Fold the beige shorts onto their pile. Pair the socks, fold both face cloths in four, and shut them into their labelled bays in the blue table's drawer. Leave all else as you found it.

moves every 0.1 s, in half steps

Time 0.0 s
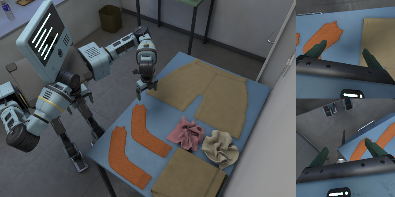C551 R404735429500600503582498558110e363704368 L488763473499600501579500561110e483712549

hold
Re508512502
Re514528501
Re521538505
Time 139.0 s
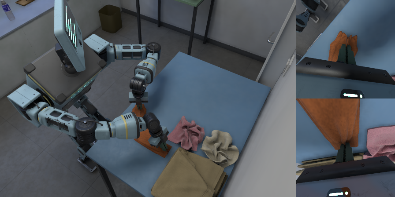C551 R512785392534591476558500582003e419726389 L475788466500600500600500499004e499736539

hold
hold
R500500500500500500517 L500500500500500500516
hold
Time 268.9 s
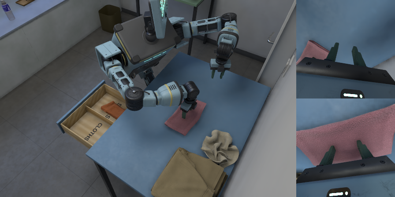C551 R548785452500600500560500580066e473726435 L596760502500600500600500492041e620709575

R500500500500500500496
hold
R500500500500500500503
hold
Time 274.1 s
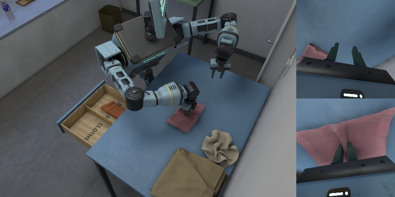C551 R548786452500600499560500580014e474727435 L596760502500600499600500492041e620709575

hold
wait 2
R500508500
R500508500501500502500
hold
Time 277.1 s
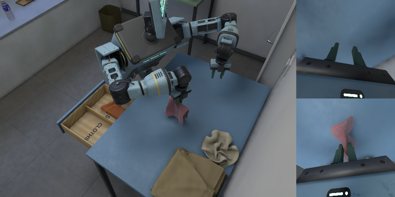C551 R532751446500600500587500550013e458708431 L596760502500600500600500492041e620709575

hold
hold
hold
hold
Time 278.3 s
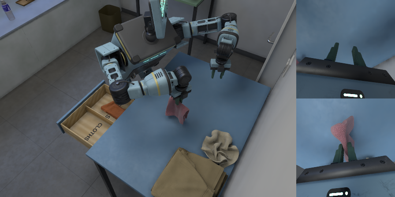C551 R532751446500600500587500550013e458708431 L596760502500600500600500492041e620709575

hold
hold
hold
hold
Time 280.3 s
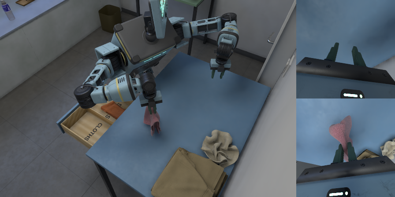C551 R496752431511599489598491516013e413713430 L596760502500600499600500492041e620709575

R432502484496520493500
R432502484496520493500
R432500487495520496500
R433500489495522496500
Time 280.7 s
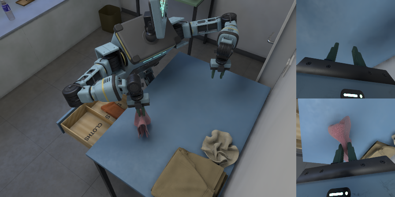C551 R480752427514598483599486500013e397716435 L596760502500600499600500492041e620709575

R435502490494522494500
R433502491497518495500
R433502493499516498500
R429502495500516500500
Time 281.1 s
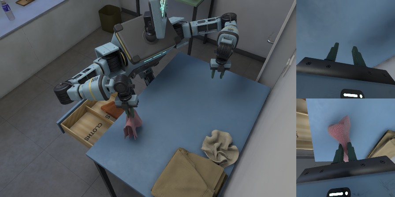C551 R467752425515597479598482488013e384721443 L596760502500600499600500492041e620709575

R426502497501518502500
R423502501501516502500
R422502503501516502500
R422502508501516502500
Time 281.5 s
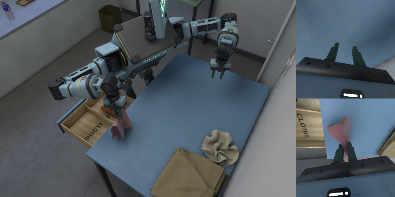C551 R451753425512597477596483476013e372725454 L596760502500600500600500492041e620709575

R422502511501516502500
R422502511501516502500e455526561
R425502513499516503500e463530561 Le500502500
R427502517499516503500e467528561
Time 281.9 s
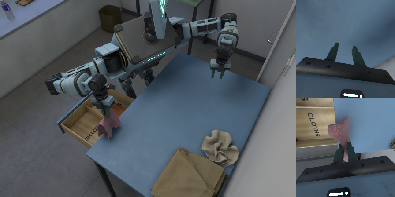C551 R432754428507597476592484463013e362730468 L596760502500600500600500492041e620710575

R430504518501518502500e470522562
R434506520501518502500e469510569 Le500498500
R438504524501516502500e469498573
R445504528503514501500e476492570 Le500498500
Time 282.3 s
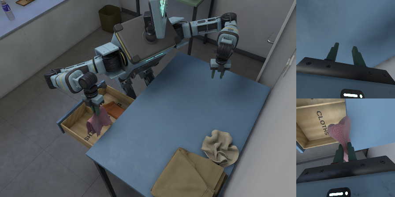C551 R419754432504597476587485453013e356733483 L596760502500600500600500492041e620709575

R450506529505512502500e482490564 Le499500498
R451508531510508506500e488482554
R453508535515504508500e487478552
R454512536517502507500e492472552
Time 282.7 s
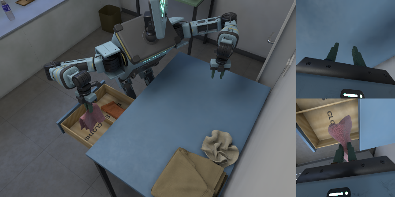C551 R407756439499598483583491445013e352730495 L596760502500600500600500492041e620709575

R455516538517502507500e493474554
R456518537517502507500e496468552
R458518536517502507500e498462551
R460520535515502508500e502460546
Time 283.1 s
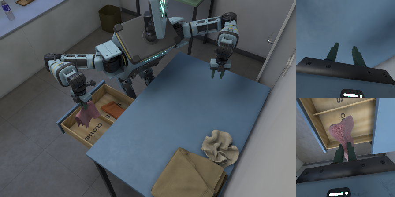C551 R397760448494600495583502444013e352723507 L596760502500600500600500492041e620709575

R462522534515502508500e504460541
R466524530515502508500e505468527
R468524524516502509500e502482512
R471528522516502512500
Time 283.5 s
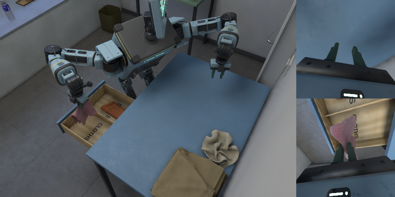C551 R390764453489599505582512444013e352716513 L596760502500600499600500492041e620709575

R472530520513502516500
R475534521512500518500
R476538520512500518500e503474489
R477542517511500517500e508464482
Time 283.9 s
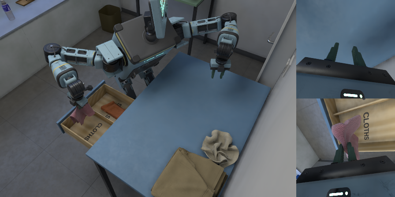C551 R385771458478596516579527445013e353712512 L596760502500600500600500492041e620709575

R480544513511500517500
R483542511511498517500
R487538509510498515500
R490532507508500511500
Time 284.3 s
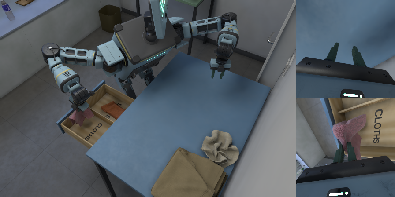C551 R380780461466591524575542448012e354708505 L596760502500600500600500492041e620709575

R491524505505500509500
R495514503
hold
hold
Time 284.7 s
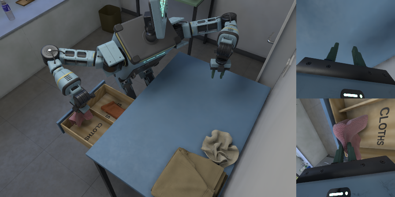C551 R379785462461588526572547449012e354708502 L596760502500600500600500492041e620709575

hold
hold
hold
hold
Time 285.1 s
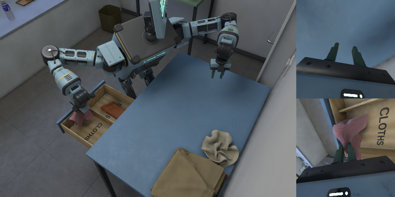C551 R379785462461588526572547449012e354708502 L596760502500600500600500492041e620709575

hold
hold
hold
hold
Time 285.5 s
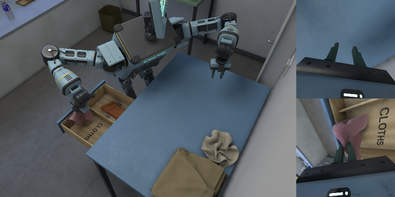C551 R379785461461588526572547449012e354708502 L596760502500600500600500492041e620709575

hold
hold
hold
hold
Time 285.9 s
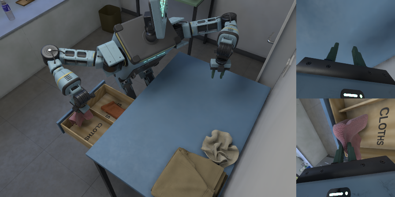C551 R379785461461588526572547449012e354708502 L596760502500600500600500492041e620709575

R502500499
R508500493497500495500
R515500490494500489500
R521500484489500483500
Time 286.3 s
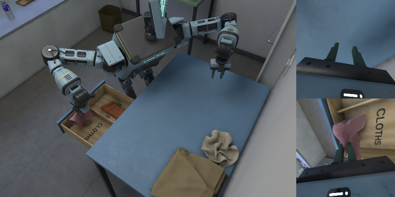C551 R380785461464590525574544449012e354709503 L596760502500600500600500492041e620709575

R528500480486500478500e495516523
R535500476484500475500e495520523
R538500473481500474500e495520525
R539500472480502472500e497520524
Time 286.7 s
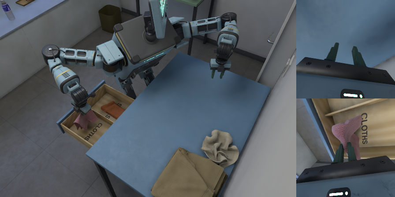C551 R387785455481597513580523445012e353712507 L596760502500600500600500492041e620709575

R540500474480500472500e497522524
R540500474482500471500e495522525
R542500473482500471500e497524520
R541500471481500474500e499524514
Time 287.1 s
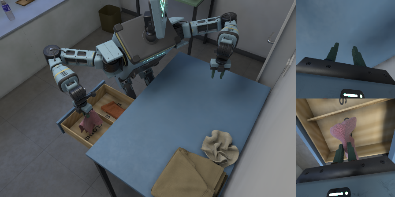C551 R396785449502600499582498443012e352717512 L596760502500600500600500492041e620709575

R541502471481500474500e499526514
R545504469480500472500e497528515
R548504467480500472500e498530505
R552508465482500471500e497532499
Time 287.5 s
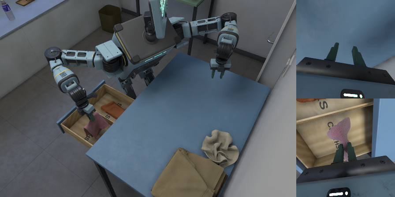C551 R406786443521597485579474445012e352723514 L596760502500600499600500492041e620709575

R553512464482500471500e499532494
R546514468480500472500e498530505
R533516477481502474500e501528515
R515520490485502481500e502524524
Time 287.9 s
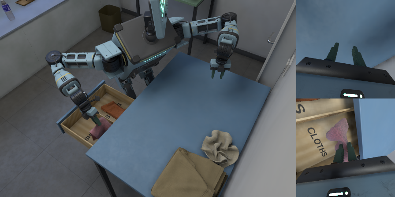C551 R415789436540587473572452450012e352729515 L596760502500600500600500492041e620709575

R502524499491500487500e503522523
R490530507495500491500
R483534511496500493500
R480536513495500496500
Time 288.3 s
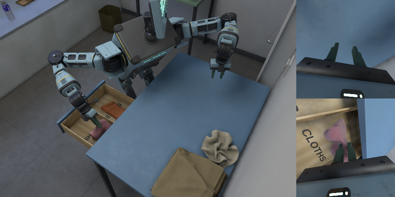C551 R414795437547582468567443452012e352733520 L596760502500600500600500492041e620709575

R481536515495500496500e503498523
R481534515498500496500e500482513
R480532513498500496500e500476504
R480532513498500496500e499476503
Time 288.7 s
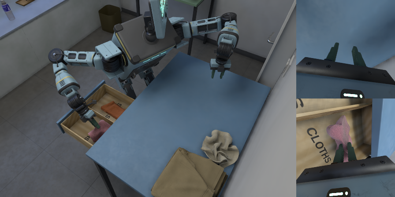C551 R410803440549580466566440454012e353730523 L596760502500600500600500492041e620709575

R479530516e500482504
R479528516499500498500e501486502
R478528514498500496500e500488504
R476528515498500496500e501494506
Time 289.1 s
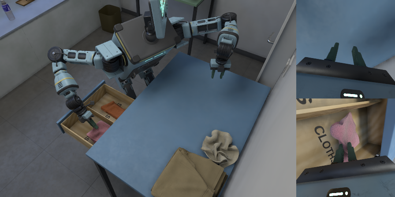C551 R405809443551579465564438455012e353727524 L596760502500600500600500492041e620709575

R476528515496500497500
R478524514
R480522513499500498500
R483516511499500498500
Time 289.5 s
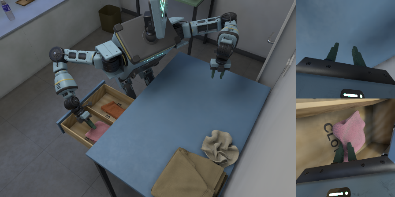C551 R400815446552577464563436456012e354730528 L596760502500600500600500492041e620709575

R487512509499500498500
R494506506
hold
hold
hold
